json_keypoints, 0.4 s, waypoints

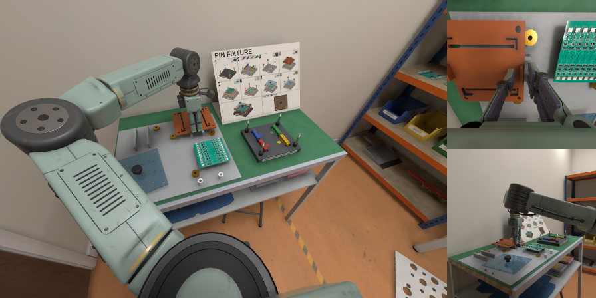R 774 -5 61, 0 0 -100, -99 -12 0, 25. Base. Camera 233 -15 503, 66 -13 -74, -19 -98 0
{"arm": {"points": [773.4, -4.2, 180.8, 795.8, -2.0, 60.8, 751.3, -7.5, 60.8]}, "base": [0.0, 0.0, 0.000]}

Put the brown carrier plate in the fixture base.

{"arm": {"points": [773.1, -4.4, 174.8, 795.8, -2.1, 54.9, 751.3, -7.4, 54.7]}, "base": [-0.1, 0.3, 0.000]}
